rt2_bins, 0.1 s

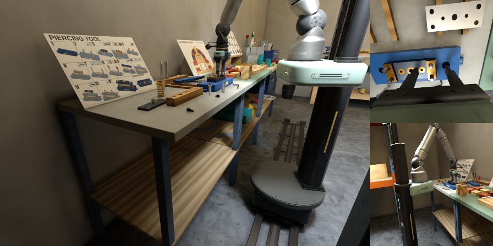R 435 -50 886, 0 0 -100, -36 -93 0, 68. Base. Camera 429 1035 1020, 18 -91 -38, -98 -19 -3

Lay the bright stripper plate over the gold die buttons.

0 128 128 128 128 128 128 95 128 128 128
